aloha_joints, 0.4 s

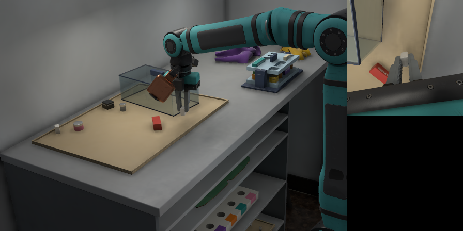R joints 13 -2 107 0 75 -115, 617 -129 60, 0 0 -100, -98 -20 0, 14. Base. Camera -153 1224 735, 47 -78 -41, -87 -49 -6
[0.231, -0.030, 1.866, 0.004, 1.305, -2.003, 0.13, 0.000, 0.000, 0.000]

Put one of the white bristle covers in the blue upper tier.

[0.447, -0.004, 1.753, -0.002, 1.392, -1.828, 0.08, 0.000, 0.000, 0.000]
